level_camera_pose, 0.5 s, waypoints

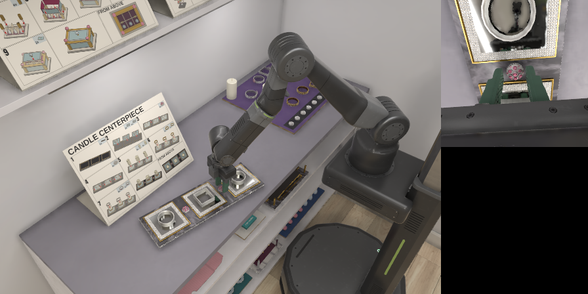R -1 1067 936, 0 100 0, 60 0 -80, 31. Base. Camera 1107, 0 68 73, 100 1 0
R500767484500600500560500420031 B500500500

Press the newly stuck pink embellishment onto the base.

R497767488500600500560500420031
